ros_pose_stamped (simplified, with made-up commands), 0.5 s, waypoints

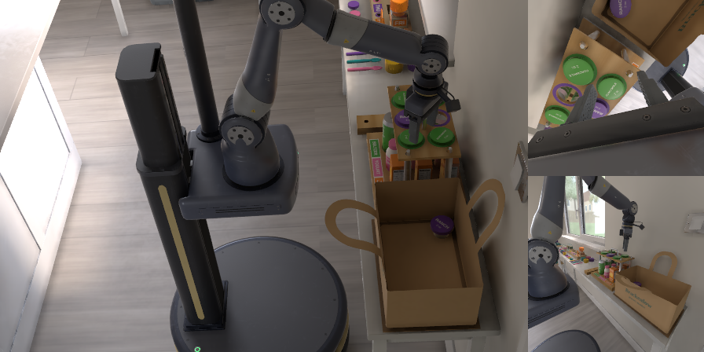R 486 -56 271, -3 3 -100, -65 -76 0, 64. Base. Camera 257 -1338 1468, -9 69 -72, 99 2 -11
pose: {position: {x: 0.4865, y: -0.0564, z: 0.2708}, orientation: {x: -0.938, y: 0.346, z: 0.021, w: 0.009}}
gripper: {position: 0.0638}
base: {forward: 0.0000, left: 0.0000, turn_left: 0.000}

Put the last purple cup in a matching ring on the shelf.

pose: {position: {x: 0.5172, y: -0.1252, z: 0.2376}, orientation: {x: -0.989, y: -0.055, z: -0.135, w: 0.009}}
gripper: {position: 0.0668}
